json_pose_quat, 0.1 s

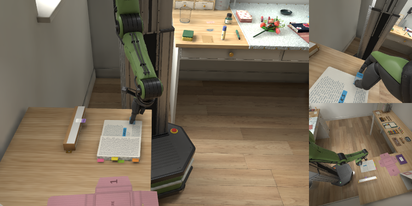R 377 -225 18, 1 -32 -95, -91 39 -14, 14, tips 15 26 124, 15 66 126, 6 43 74, -10 40 66. Base. Camera 1324 -504 827, -75 29 -60, 34 94 3
{"arm": {"position": [0.377, -0.225, 0.018], "rotation": [0.084, 0.536, -0.829, 0.139], "gripper": 0.014, "thumb": [0.015, 0.026, 0.124], "index": [0.015, 0.066, 0.126], "middle": [0.006, 0.043, 0.074], "ring": [-0.010, 0.040, 0.066]}, "base": [0.000, 0.000, 0.000]}

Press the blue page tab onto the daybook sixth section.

{"arm": {"position": [0.375, -0.223, 0.014], "rotation": [0.088, 0.537, -0.828, 0.135], "gripper": 0.010, "thumb": [0.012, 0.031, 0.124], "index": [0.014, 0.067, 0.126]}}
